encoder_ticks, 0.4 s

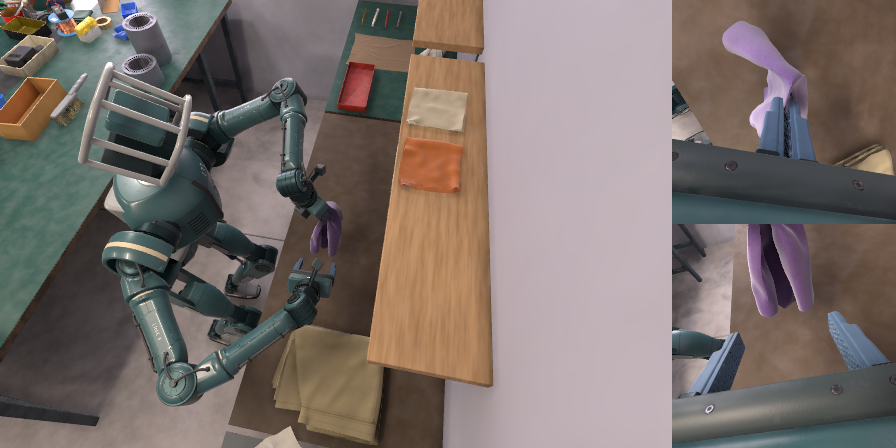R joints 81 54 -77 100 129 -59 -55, 469 -97 970, -1 83 -56, 100 0 0, 85. L joints 117 15 -99 97 94 -94 -48, 466 45 1017, 33 21 -92, 78 -61 14, 3. Torso joints 310. Base. Camera 598 -537 1929, -9 52 -85, 99 17 0
2964,2661,1170,3187,3511,1382,1420,85,3383,2222,923,3156,3121,973,1507,3,310,0,0,2048

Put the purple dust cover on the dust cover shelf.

2951,2652,1172,3186,3513,1397,1415,100,3383,2222,923,3156,3121,973,1507,4,310,0,0,2048
